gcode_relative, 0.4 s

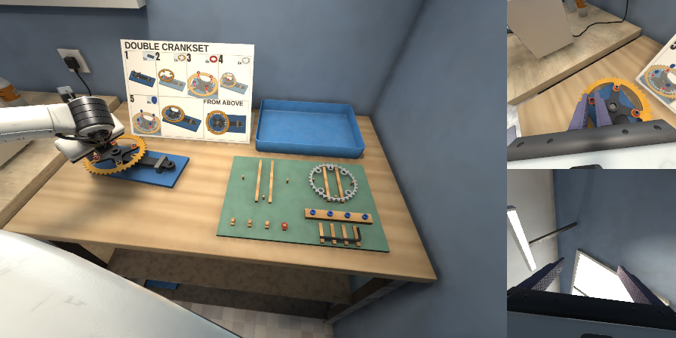R 385 -15 1883, 63 71 32, 44 2 -90, 128. L 381 617 931, 13 67 -73, 98 -19 0, 15. Base. Head 22 48. Camera 143 30 1359, 62 26 -74, 38 -92 0

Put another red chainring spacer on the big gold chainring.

T2 G91 G1 X0.6 Y4.4 Z-2.0 A-5.0 B1.0 C-0.1 S9.4
